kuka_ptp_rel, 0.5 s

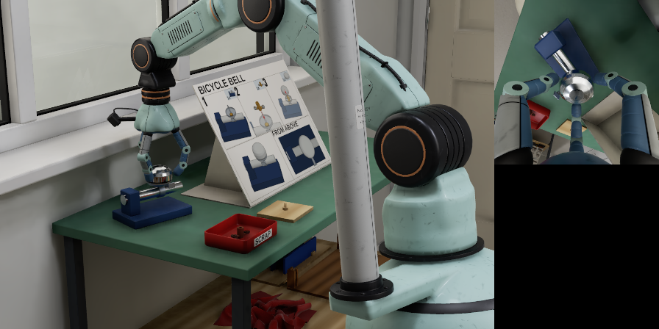R joints -9 42 66 -2 63 71, 599 100 103, 0 0 -100, 48 -88 0, 62, tips 0 -39 146, 33 19 146, -34 19 146. Torso joints 231. Camera -856 997 612, 76 -59 -28, -62 -79 -1

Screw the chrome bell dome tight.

PTP_REL {A1 -0.01, A2 -0.20, A3 0.43, A4 -0.09, A5 -0.64, A6 -56.25}
GRIP(62.0)
